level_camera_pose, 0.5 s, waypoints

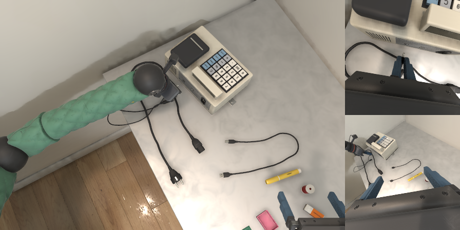R 311 722 29, -3 64 77, 100 4 0, 110. L -2 951 408, 32 91 27, 65 0 -76, 8. Camera 1005, 0 95 31, 100 0 0
R578681257497564577600504500110 L500738352532591527565500424008

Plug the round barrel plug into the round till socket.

R578681257498564577600504500110 L500738352532591527565500424000
